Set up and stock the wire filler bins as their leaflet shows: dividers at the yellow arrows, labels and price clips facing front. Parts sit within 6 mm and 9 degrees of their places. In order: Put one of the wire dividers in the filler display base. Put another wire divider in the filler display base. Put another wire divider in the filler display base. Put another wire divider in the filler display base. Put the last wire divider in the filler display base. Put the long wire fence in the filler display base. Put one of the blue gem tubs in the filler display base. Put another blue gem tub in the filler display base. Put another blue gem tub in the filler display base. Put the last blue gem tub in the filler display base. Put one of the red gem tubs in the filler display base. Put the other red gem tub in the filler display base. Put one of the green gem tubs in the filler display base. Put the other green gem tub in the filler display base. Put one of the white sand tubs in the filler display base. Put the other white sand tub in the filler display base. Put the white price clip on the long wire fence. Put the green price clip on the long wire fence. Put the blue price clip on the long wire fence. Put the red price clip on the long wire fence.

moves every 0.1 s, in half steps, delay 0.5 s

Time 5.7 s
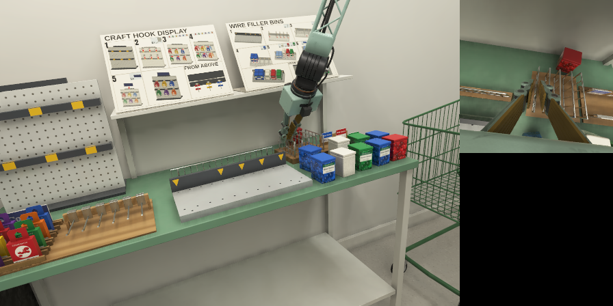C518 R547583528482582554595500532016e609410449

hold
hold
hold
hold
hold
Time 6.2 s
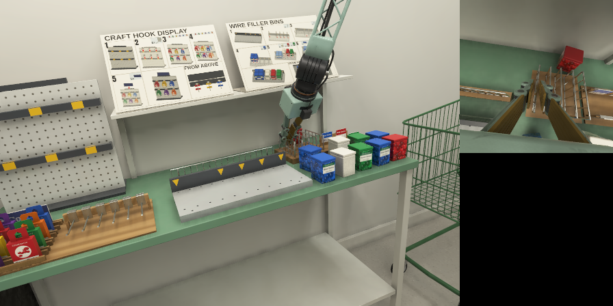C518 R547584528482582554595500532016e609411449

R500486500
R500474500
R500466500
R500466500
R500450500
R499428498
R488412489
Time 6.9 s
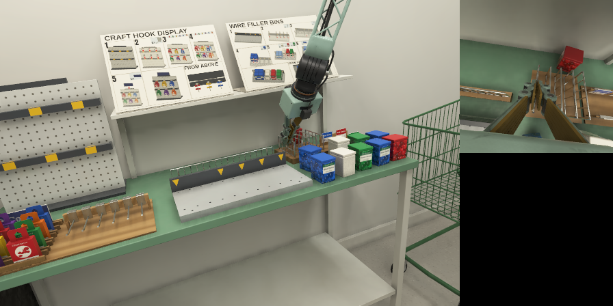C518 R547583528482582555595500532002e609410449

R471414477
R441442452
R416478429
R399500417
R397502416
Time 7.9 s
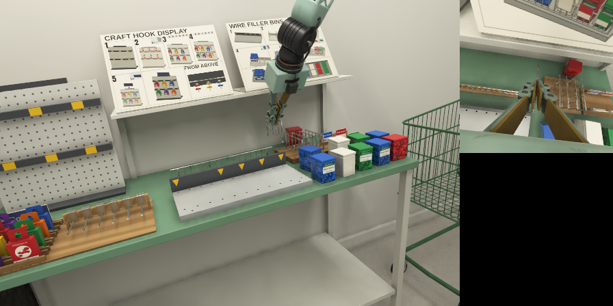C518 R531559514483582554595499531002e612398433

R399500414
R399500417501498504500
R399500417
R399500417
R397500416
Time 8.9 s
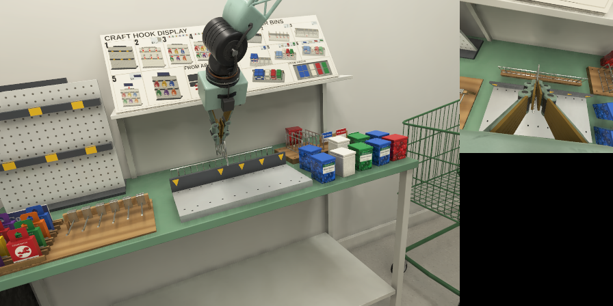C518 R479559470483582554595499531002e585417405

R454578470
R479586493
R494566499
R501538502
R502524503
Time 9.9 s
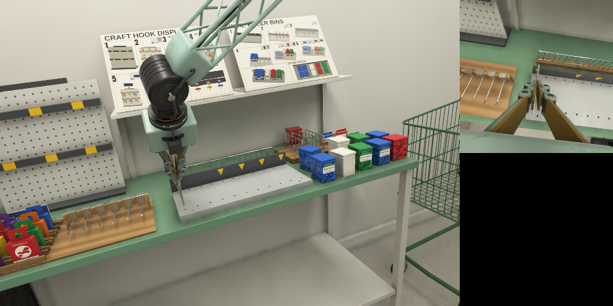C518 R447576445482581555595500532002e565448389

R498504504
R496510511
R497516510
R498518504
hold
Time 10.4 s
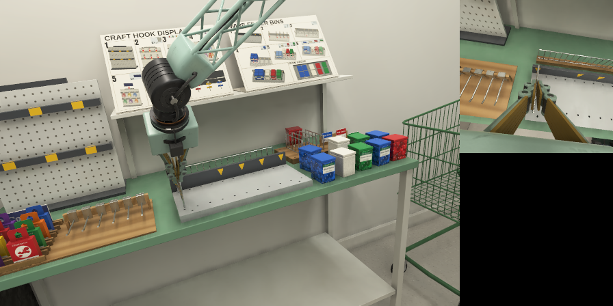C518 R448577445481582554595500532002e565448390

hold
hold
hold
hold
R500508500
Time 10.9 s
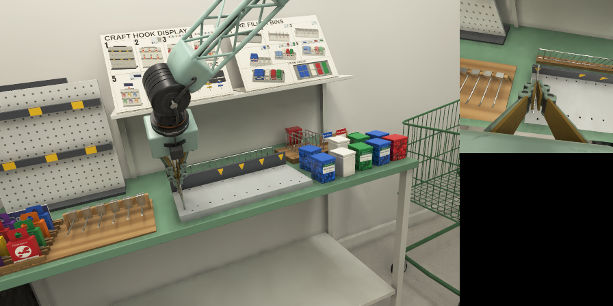C518 R447581446482582554595500532002e563451391

R500516500
R500520500
R500514500
R500506500
hold
hold
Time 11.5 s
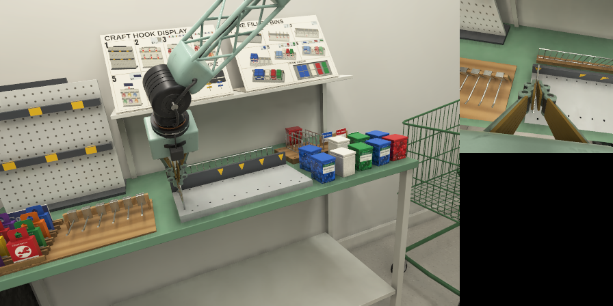C518 R447581446482582554595500532002e563451391

hold
R500502500499500498510
hold
hold
hold
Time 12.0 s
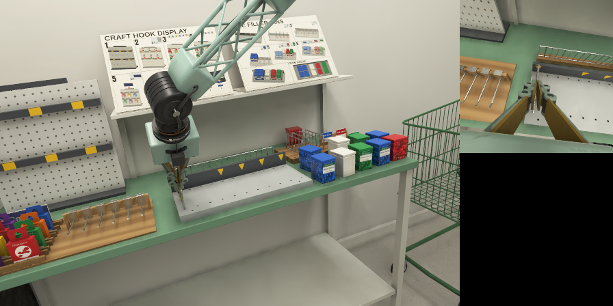C518 R447584446481582555595500532002e563453391

hold
hold
R500484500
R500468500
R502460499
R503464500
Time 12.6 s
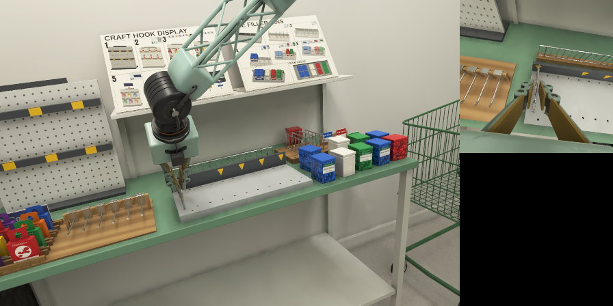C518 R447584446482582554595500532016e563453391

R511458507
R523446520
R554456542
R583480562
R598498575
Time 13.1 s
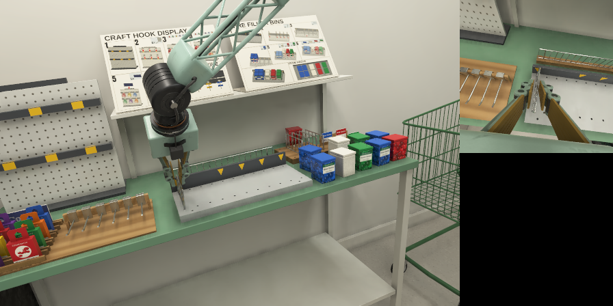C518 R447579446482582554595500532016e564450391

R602496577
R605498578
R605498578
R605500578
R603498579
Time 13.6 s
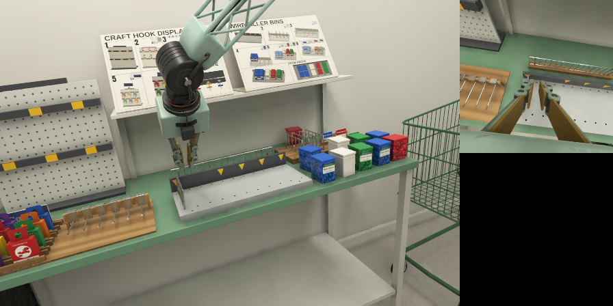C518 R457570454481582555595500532016e571436395

R603498579
R602498577
R603500579
R603498579
R605500578
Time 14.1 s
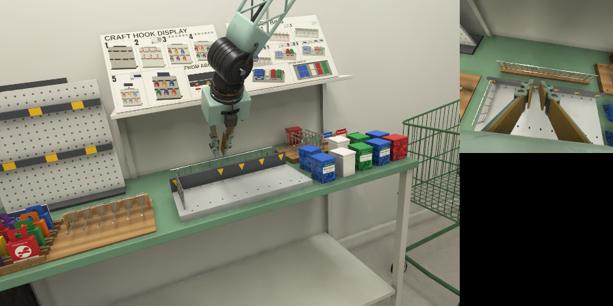C518 R484569474480582554594501533016e584419408

R602498577
R602500577
R602500577
R604498576
R604500576
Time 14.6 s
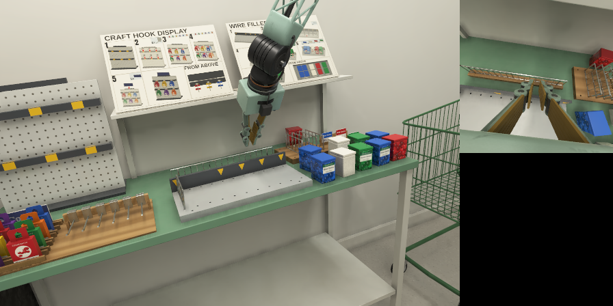C518 R510569494480582554594501533016e596408421

R598502573
R589504567502502499500
R561518548
R535532528
R513534513
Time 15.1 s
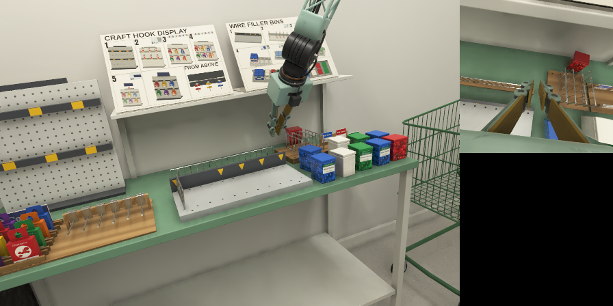C518 R537568514481582554595501533016e610401436

R504522505
hold
hold
R500500500
hold
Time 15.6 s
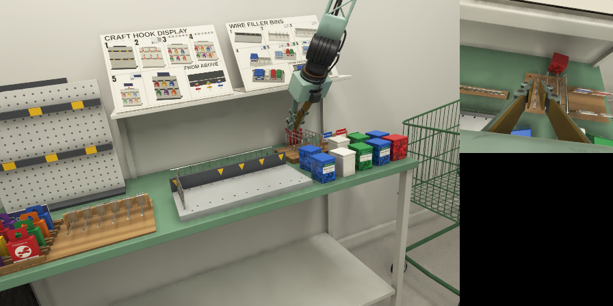C518 R556572528481582554595501533016e619400447

hold
R498514504
R496530508
R496540508
R498538507
R500528503
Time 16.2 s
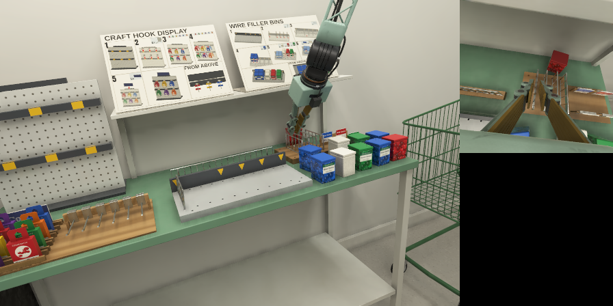C518 R556575529482582555595500532016e617402448

R500520503
R500506500
hold
hold
R500500500500500500484
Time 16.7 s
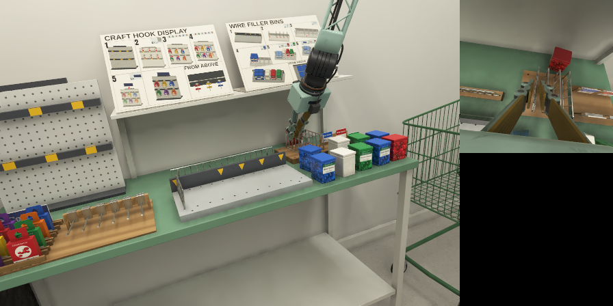C518 R556582530482582554595500532016e613408452

R500500500
hold
hold
hold
hold
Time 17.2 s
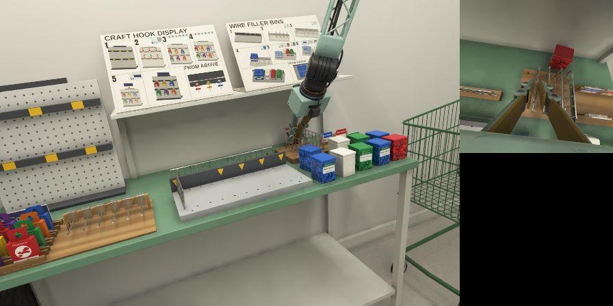C518 R556584530482582555595500532016e613409453

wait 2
R500486500
R500474500
R502466499
R500466500
R500452500
R499430498
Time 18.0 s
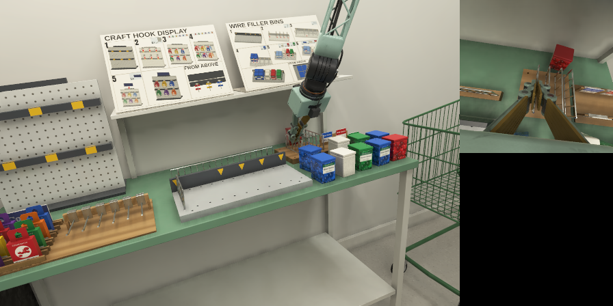C518 R556584531482582555595500532002e613409453

R491412489
R476412476
R449442449
R425478424
R409500411
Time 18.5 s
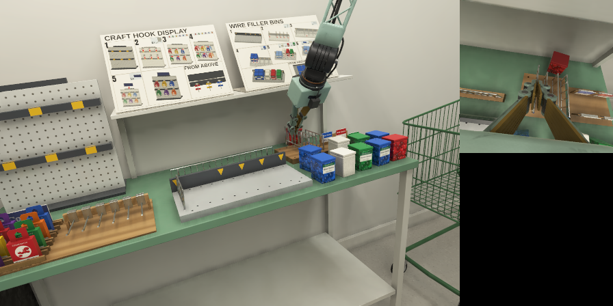C518 R555573531482582555595500532002e617403450

R408500407
R407498405
R407502405
R408500407
R408498407
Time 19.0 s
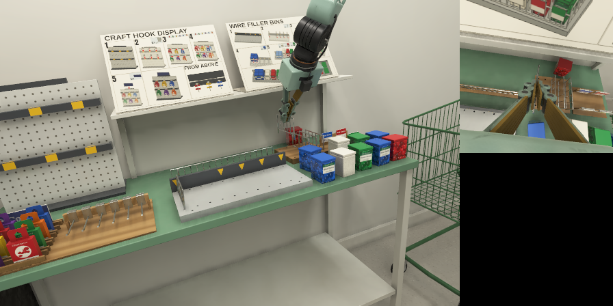C518 R544559519482582554595500532002e620394438

R408500407
R408502407
R409500408
R408500407
R409504408
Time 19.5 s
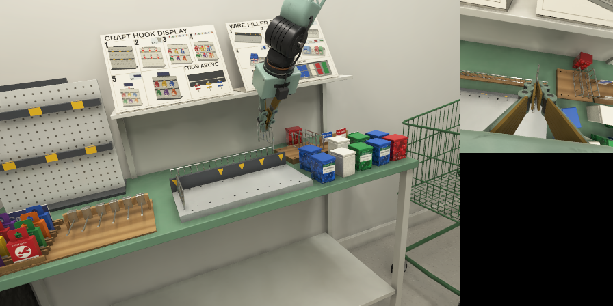C518 R520559494483582555595499531002e606398421

R414512415
R436544439
R460576468
R481582492
R497566500
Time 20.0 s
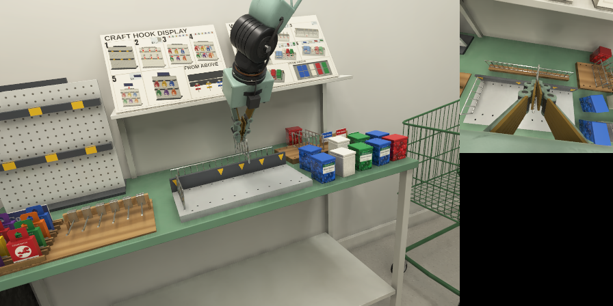C518 R497559470483582555595499531002e594406406

R503540500
R504522502
R501508502
hold
R501502502
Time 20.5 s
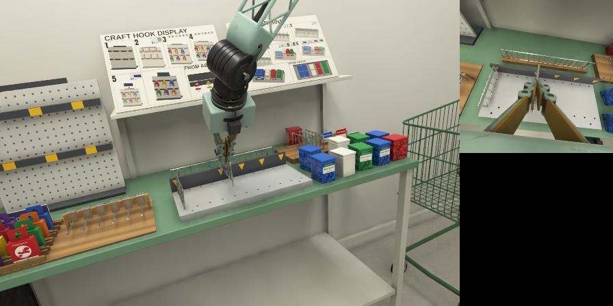C518 R484573459483582555595499531002e582419398

hold
hold
hold
R500506500
R500512500
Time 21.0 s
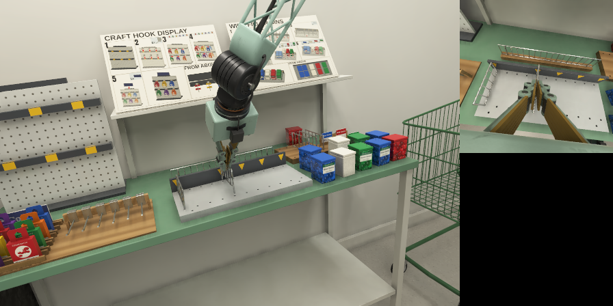C518 R485577459482582554595500532002e580422399

R500516500
R500514500
R500508500
hold
hold
hold
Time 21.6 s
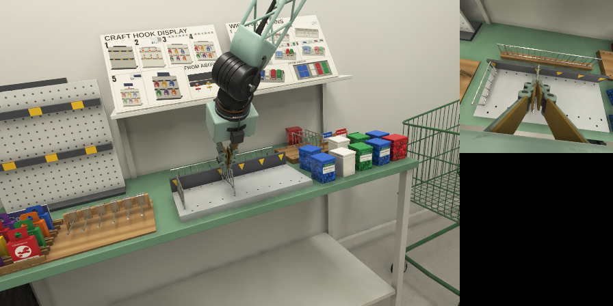C518 R485579459482582554595500532002e579423399

hold
R500508500
R500516500
R500518500
R500514500
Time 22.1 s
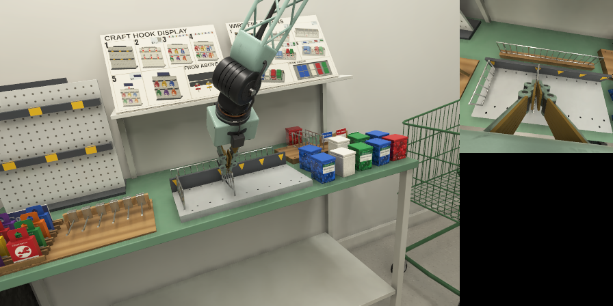C518 R485581459482582554595500532002e579424399

hold
R500504500
hold
hold
R500500500500500500510
hold
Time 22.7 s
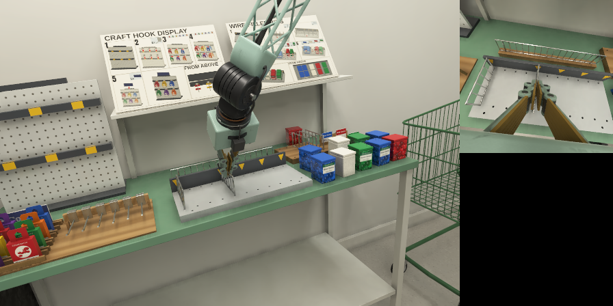C518 R485584459482582555595500532002e577426400

hold
hold
hold
hold
R500486500
R500470500
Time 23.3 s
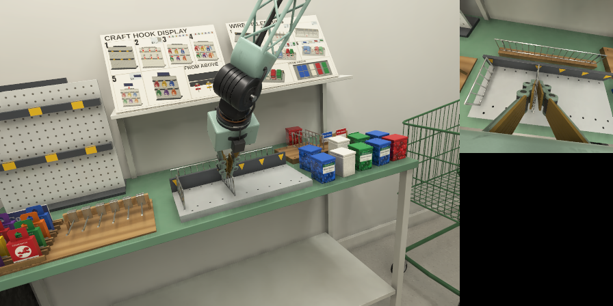C518 R485584459482582555595500532014e577426400

R500462500
R501464502
R509458508
R522448518
R546456542
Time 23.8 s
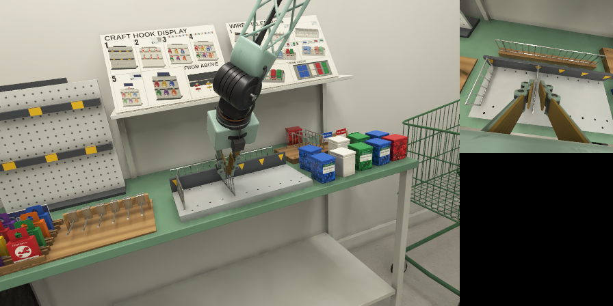C518 R485582459482582555595500532016e577426400

R573480567
R589496583
R596498585
R594496583
R594498583
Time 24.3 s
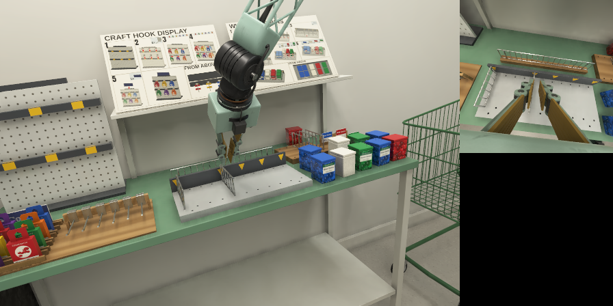C518 R488571461481582555595500532016e583418400

R593498585
R594500586
R593500585
R594498583
R594498583
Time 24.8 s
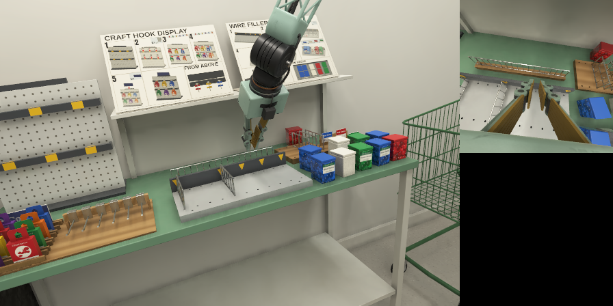C518 R511569482480582554595501533016e594407413

R594498583
R596500585
R594500583
R589500580
R580504572
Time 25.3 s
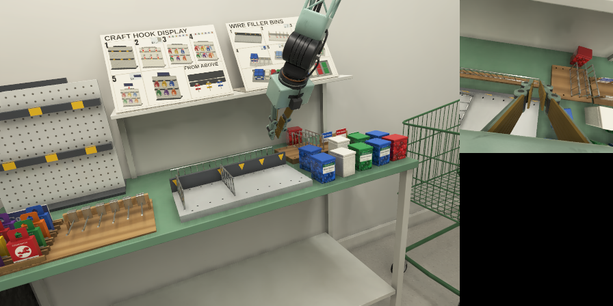C518 R535569504481582554595501532016e607401428

R554518552
R529532530
R510530513
R502520506
hold
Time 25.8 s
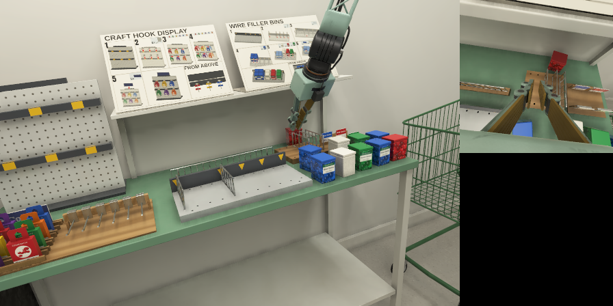C518 R559569526481582554595501532016e620397444

R499504498
hold
hold
hold
hold
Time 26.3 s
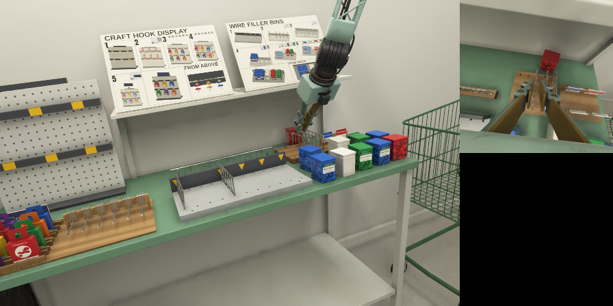C518 R564574532481582554595500532016e622400451

R498514504
R496528508
R496540508
R497538505
R498528504
R500518503
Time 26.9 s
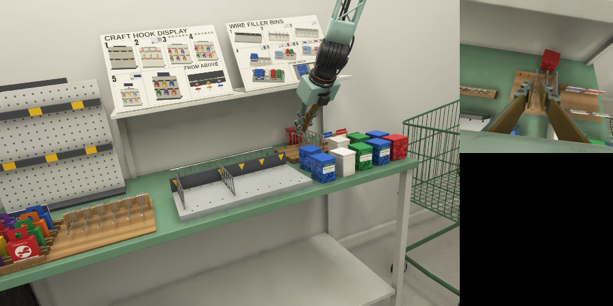C518 R564575532482582555595500532016e621401452

hold
hold
hold
R500500500500500500484
hold
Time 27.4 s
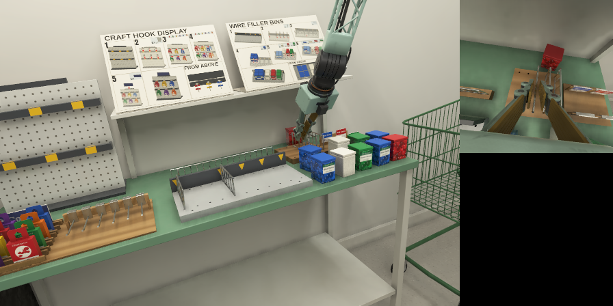C518 R564583533482582555595500532016e618407455

hold
hold
hold
hold
hold
hold
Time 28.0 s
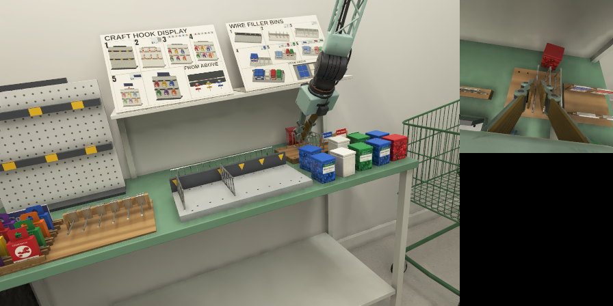C518 R564584533482582555595500532012e617407456

R500486500
R500472500
R500466500
R500464500
R500448500
R499426496
R488414484
R472416468
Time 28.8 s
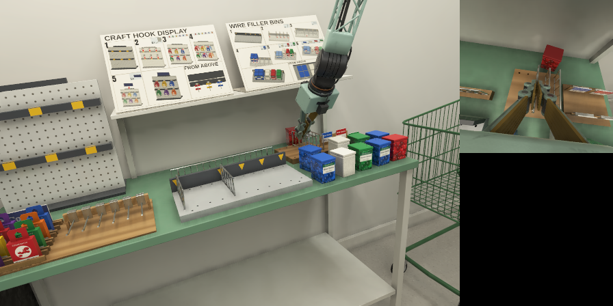C518 R564581533482582555595500532002e618405455

R447444440
R426480416
R412502402
R411502397
R412500399
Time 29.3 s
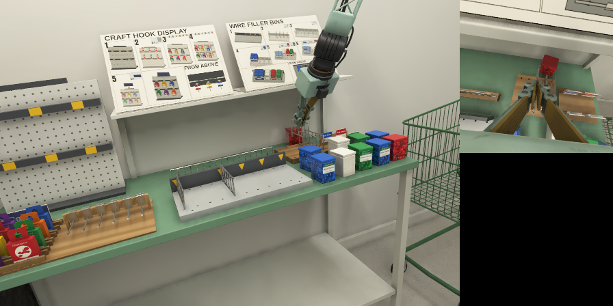C518 R563566532481582555595500532002e625395448

R412500399
R410500400
R412500399
R413500400
R413502400
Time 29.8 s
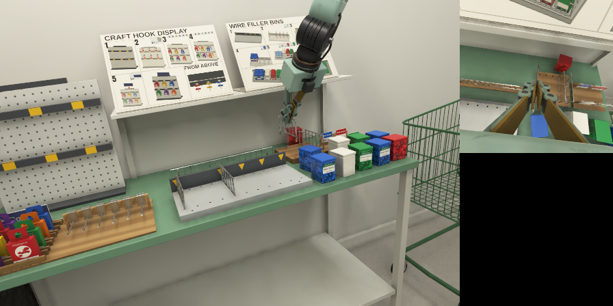C518 R545559511483581555595499531002e617392431

R412502402
R417512408
R438546434
R461580464
R483588491
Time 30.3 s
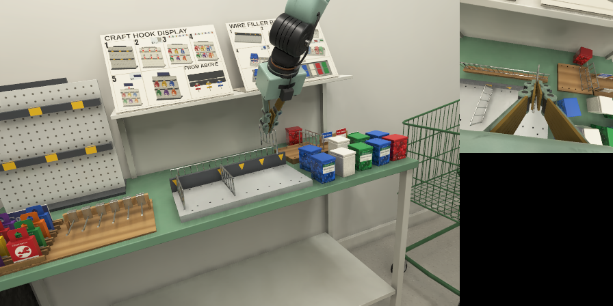C518 R522559485483582555595499531002e605397414

R496568498
R503542500
R504528502
R502520503
R501518502
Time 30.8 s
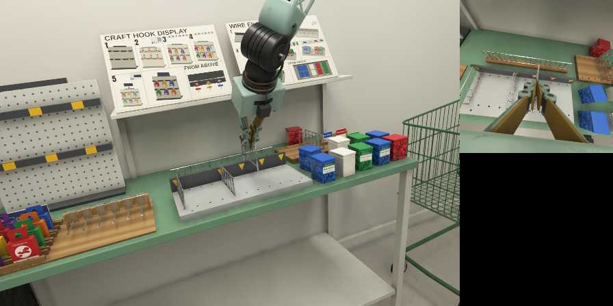C518 R504567466484582555595498531002e592407403

hold
hold
hold
hold
R500508500
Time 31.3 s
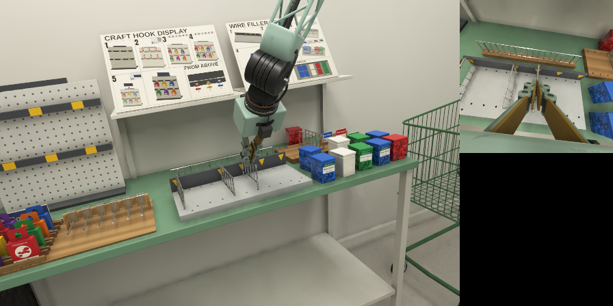C518 R504579465482582555595500532002e587414404

R500516500
R500520500
R500514500
R500506500
hold
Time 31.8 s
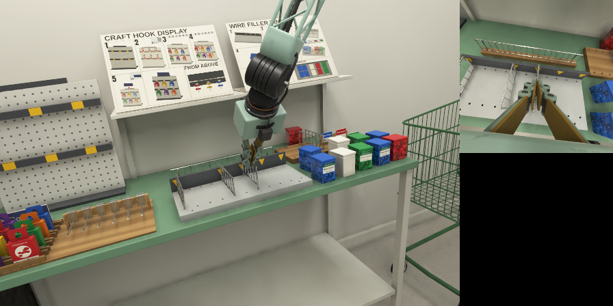C518 R504580465482582555595500532002e586415404

hold
hold
R500502500500500500510
hold
hold
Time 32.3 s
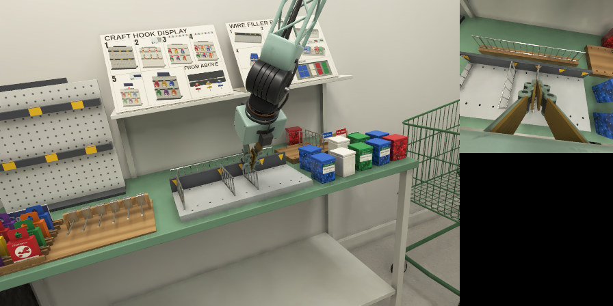C518 R504584465482582555595500532002e584417405

hold
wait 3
R500484500
R500468500
R502460499
R501464502
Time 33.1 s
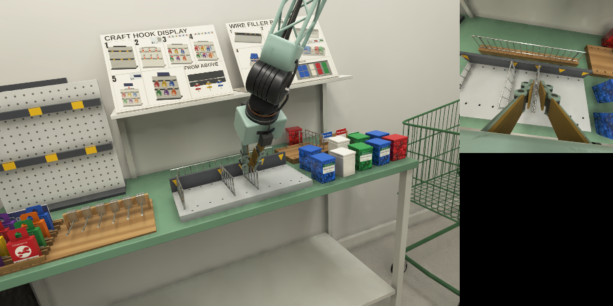C518 R504584465482582555595500532016e584417405

R510458510
R522448521
R549458548
R571480574
R586496590
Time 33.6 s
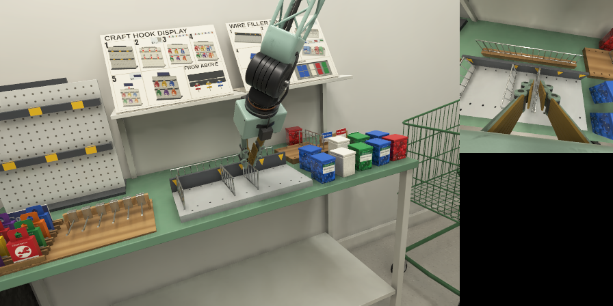C518 R504579465481582555595500532016e587414404

R592498590
R592498590
R592500590
R592498590
R592498590
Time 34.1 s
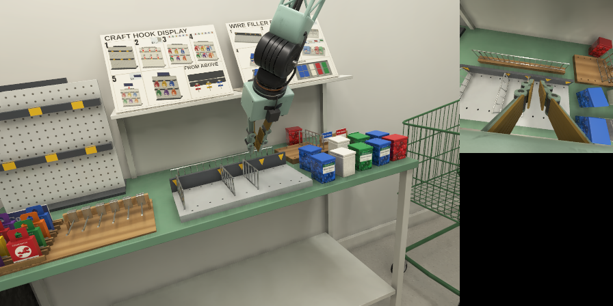C518 R513569474481582555595500532016e595405409

R592500590
R591500592
R592498590
R591498589
R587500584
